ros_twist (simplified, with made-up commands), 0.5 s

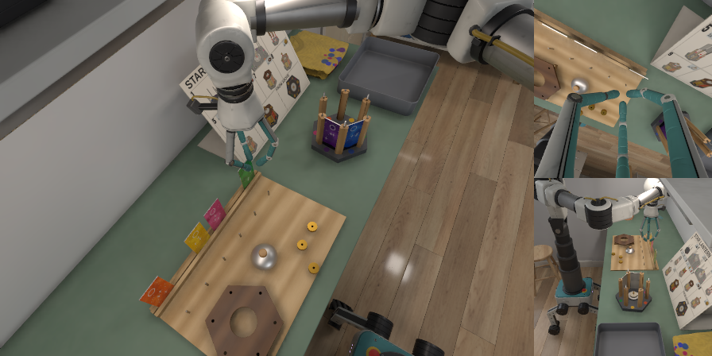R 564 -209 185, -1 0 -100, -8 -100 0, 16, tips 0 -14 200, 12 7 199, -12 7 199. Base. Camera 312 67 706, 33 -41 -85, -86 -51 -8

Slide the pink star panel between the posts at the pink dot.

twist: {linear: {x: 0.057, y: 0.140, z: -0.004}, angular: {x: 0.00, y: 0.01, z: 1.90}}
gripper: {position: 0.016}
thumb: {thumb_x: 0.000, thumb_y: 0.000, thumb_z: 0.000}
index: {index_x: 0.000, index_y: 0.000, index_z: 0.000}
middle: {middle_x: 0.000, middle_y: 0.000, middle_z: 0.000}
cmd_vel: {linear: {x: 0.000, y: 0.000}, angular: {z: 0.000}}
